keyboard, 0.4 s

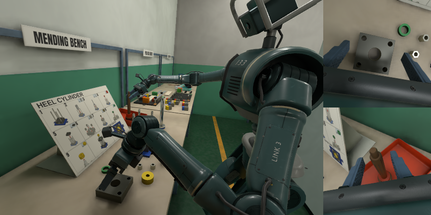R -207 256 1029, -72 55 -42, -51 -1 86, 54. L -136 362 421, -48 87 13, 25 0 97, 107. Base. Camera 430, 2 30 95, 100 -5 0

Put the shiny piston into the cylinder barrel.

R> d31 r5 w16
